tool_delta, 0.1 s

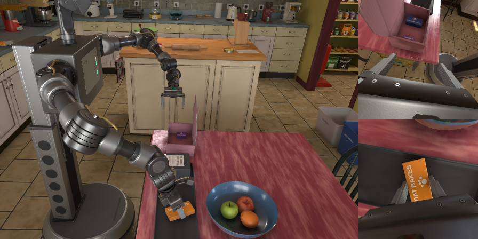R 23 810 747, 31 94 14, 41 0 -91, 52. L -19 711 1445, 1 67 -75, -100 0 -1, 110. Base. Camera 832, 1 48 88, 100 -3 0

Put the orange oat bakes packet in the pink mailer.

R508500479500500500498 L500500500 B500500500
